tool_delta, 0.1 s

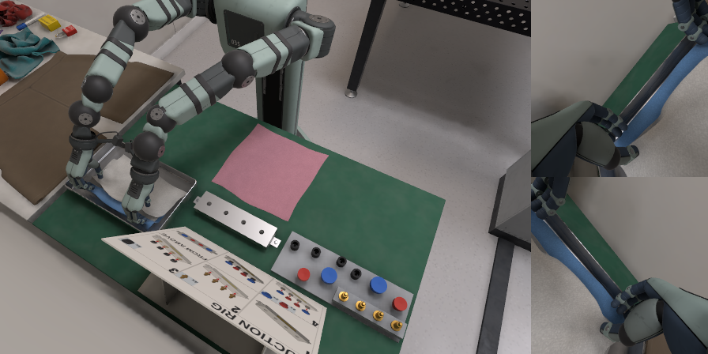R -491 761 456, 2 100 1, -49 2 -87, 24, tips 13 21 105, 18 57 106, 3 57 105, -10 58 102. L -335 758 365, 0 100 0, 49 0 87, 24, tips 13 -21 105, 18 -58 105, 3 -58 105, -11 -58 102. Base. Camera 802, -1 85 52, 100 1 0

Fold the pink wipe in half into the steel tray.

R500493479500500500499t500500499i500500500m500500500r500500500 L499506479500500500501t500500500i500500500m500500500r500500500 B500500500
